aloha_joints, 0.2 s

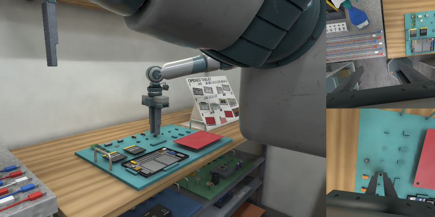R joints 85 38 -99 93 85 -78 -32, 643 -221 40, 0 0 -100, -100 4 0, 20. L joints 123 67 -95 122 -65 104 -122, 439 366 350, 0 0 -100, 0 -100 0, 128. Torso joints 693. Base. Camera -35 497 345, 65 -74 -20, -75 -66 0
[2.150, 1.171, -1.659, 2.130, -1.138, 1.823, -2.136, 1.00, 1.483, 0.658, -1.724, 1.617, 1.489, -1.364, -0.562, 0.16, 0.693, 0.000, 0.000, 0.000]

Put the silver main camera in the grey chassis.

[2.149, 1.171, -1.660, 2.130, -1.138, 1.822, -2.136, 1.00, 1.476, 0.657, -1.726, 1.617, 1.478, -1.357, -0.558, 0.16, 0.693, 0.000, 0.000, 0.000]
